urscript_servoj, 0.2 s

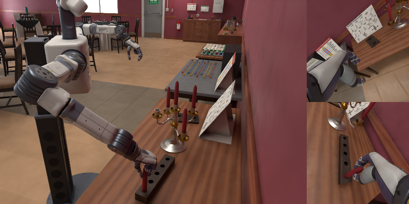R joints 58 105 -98 100 136 -22 -64, 347 -553 126, 0 0 -100, 94 34 0, 13, tips 16 33 125, 24 62 125, 7 61 126, -10 40 63, -21 39 57. L joints 38 105 -32 120 106 -54 -4, 430 400 373, 0 0 -100, -91 42 0, 55, tips 15 -12 125, 24 -82 125, 6 -82 126, -10 -40 66, -21 -39 59. Torso joints 721. Base. Camera 223 -1291 769, 19 90 -40, 98 -20 2
servoj([1.0147, 1.8319, -1.7127, 1.7533, 2.3810, -0.3798, -1.1128]) # right
rq_move(219) # right
set_thumb([0.016, 0.033, 0.125]) # right
set_index([0.024, 0.062, 0.125]) # right
set_middle([0.007, 0.061, 0.126]) # right
set_ring([-0.010, 0.040, 0.063]) # right
set_little([-0.021, 0.039, 0.057]) # right
servoj([0.6716, 1.8251, -0.5609, 2.0931, 1.8510, -0.9359, -0.0780]) # left
rq_move(108) # left
set_thumb([0.015, -0.012, 0.125]) # left
set_index([0.024, -0.082, 0.125]) # left
set_middle([0.006, -0.082, 0.126]) # left
set_ring([-0.010, -0.040, 0.066]) # left
set_little([-0.021, -0.039, 0.059]) # left
set_torso([0.721])
set_base([0.000, 0.000, 0.0000])

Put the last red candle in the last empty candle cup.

servoj([0.9954, 1.8561, -1.6663, 1.7740, 2.3483, -0.4010, -1.0691]) # right
rq_move(255) # right
set_thumb([0.016, 0.044, 0.122]) # right
set_index([0.023, 0.057, 0.124]) # right
set_middle([0.006, 0.056, 0.124]) # right
set_ring([-0.010, 0.040, 0.060]) # right
set_little([-0.020, 0.040, 0.055]) # right
servoj([0.6725, 1.8267, -0.5630, 2.0930, 1.8528, -0.9344, -0.0799]) # left
set_little([-0.022, -0.039, 0.059]) # left
set_base([0.000, 0.000, -0.0003])
